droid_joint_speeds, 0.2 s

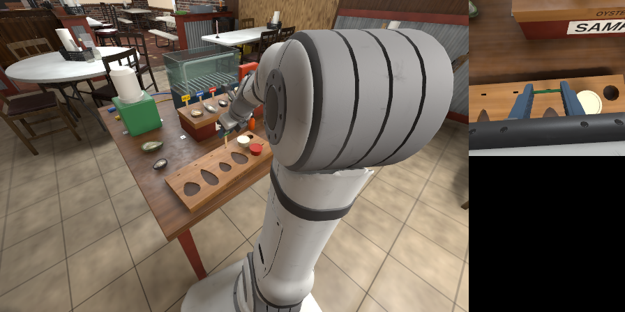R joints 20 -2 119 29 42 -57, 520 -87 106, 48 17 -86, 32 -95 -1, 39. Torso joints 261. Base. Camera -1 115 498, 67 -31 -68, -42 -91 0

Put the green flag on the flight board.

[-0.02, 0.05, -0.01, 0.01, -0.04, 0.00, 0.66, 0.000, 0.000, 0.000, 0.00]
